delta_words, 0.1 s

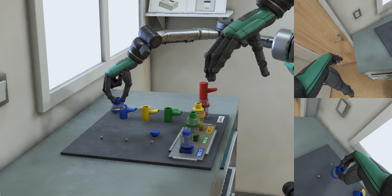R -99 409 1412, -1 100 1, -100 -1 -4, 13, tips 15 32 124, 24 62 125, 6 59 125, -9 40 60, -21 39 54. L 185 216 926, 1 100 0, 99 -1 11, 96, tips 15 12 123, 21 -106 124, 4 -106 125, -13 -107 122, -28 -104 102. Base. Camera 553, 0 28 96, 100 2 0

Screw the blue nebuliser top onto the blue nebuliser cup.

R right 49 up 21 near 34 ccw 10 tipright 1 close 13t502517494i498491497m500491496r499501498l500500499 L right 0 B500500500
